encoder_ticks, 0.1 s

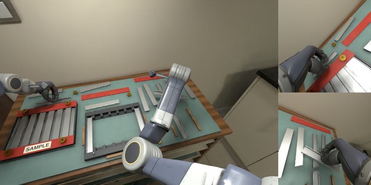R joints -44 57 65 87 -47 -72 -11, 597 -201 942, 0 0 -100, 95 -33 0, 0, tips 15 39 124, 24 52 126, 7 52 125, -10 43 56, -22 42 51. L joints 58 99 -120 71 111 -29 1, 602 394 935, -1 -2 -100, -100 9 1, 10, tips 15 -34 124, 24 -59 125, 6 -59 125, -10 -40 66, -21 -39 60. Torso joints 594. Base. Camera 114 -5 1456, 69 -6 -72, -8 -100 0
1553,2695,2792,3036,1519,1228,1927,0,15,39,124,24,52,126,7,52,125,-10,43,56,-22,42,51,2707,3180,685,2854,3308,1716,2055,10,15,-34,124,24,-59,125,6,-59,125,-10,-40,66,-21,-39,60,594,0,0,2048

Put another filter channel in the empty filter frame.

1522,2657,2800,3113,1675,1145,1700,0,15,50,120,22,46,123,5,46,122,-10,44,55,-21,41,52,2646,3185,625,2776,3262,1726,2218,9,15,-34,124,24,-60,125,6,-59,125,-10,-40,65,-21,-39,59,594,0,0,2048
